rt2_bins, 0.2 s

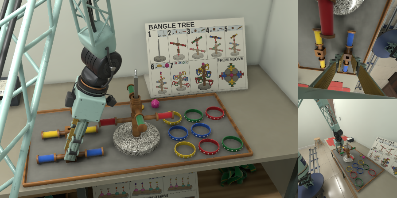R 660 -120 847, -1 35 -94, -100 -1 0, 33. Camera -222 -197 1642, 80 -16 -57, -19 -98 1

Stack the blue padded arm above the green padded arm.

0 128 128 136 128 128 128 221
